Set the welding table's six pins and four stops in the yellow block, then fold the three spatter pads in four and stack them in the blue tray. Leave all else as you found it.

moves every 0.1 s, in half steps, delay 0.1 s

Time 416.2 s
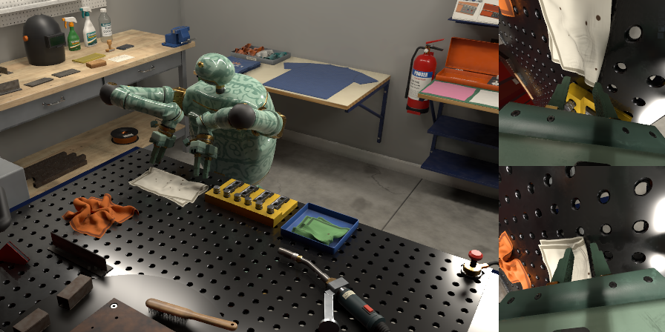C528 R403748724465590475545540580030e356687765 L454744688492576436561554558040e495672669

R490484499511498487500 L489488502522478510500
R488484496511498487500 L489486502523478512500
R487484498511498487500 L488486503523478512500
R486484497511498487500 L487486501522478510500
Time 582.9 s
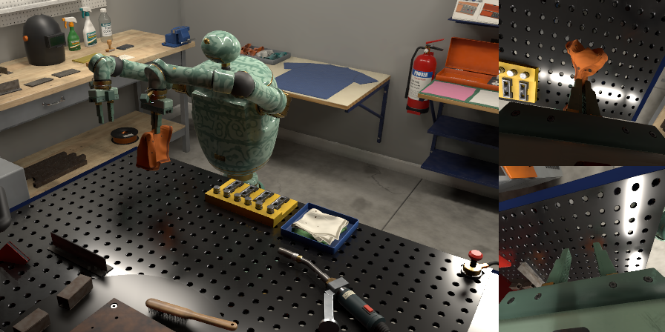C528 R361701721505597476555517582040e352670803 L417693674492599488417500556003e493648681

hold
L501498502502500499500
hold
hold
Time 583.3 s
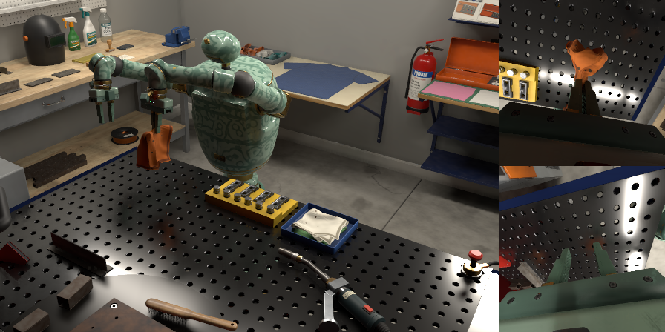C528 R361701721505597476555517582040e352670803 L417693675493599489417500556003e493648681

hold
hold
L511500496
L523502491
R501498502 L537502487497500499500
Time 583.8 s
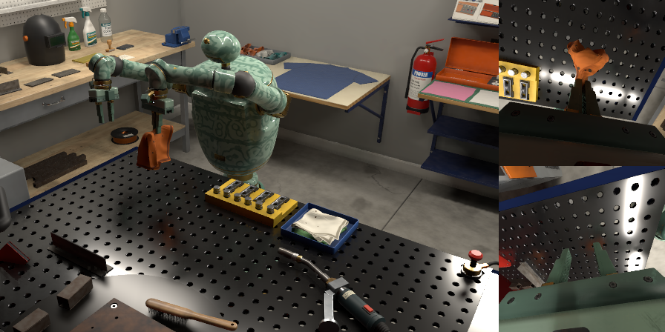C528 R361701721505597476555517582040e352670803 L419693674493599488417500556003e494648681

L546504484
L555506479497502499500
L560508476
L563508476497500499500
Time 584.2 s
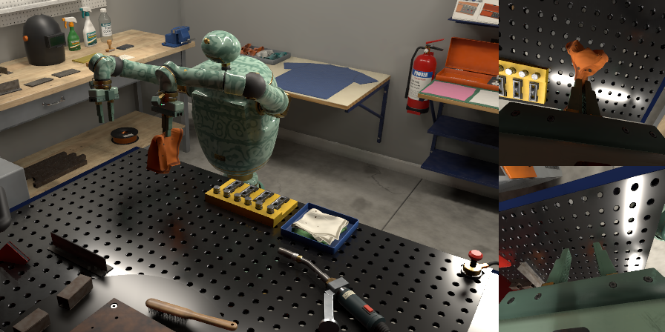C528 R361701721505597476555517582040e352670803 L429695670492599486417501556003e503648676

L563506476
L564506478496500498500
L566504477
L564504478
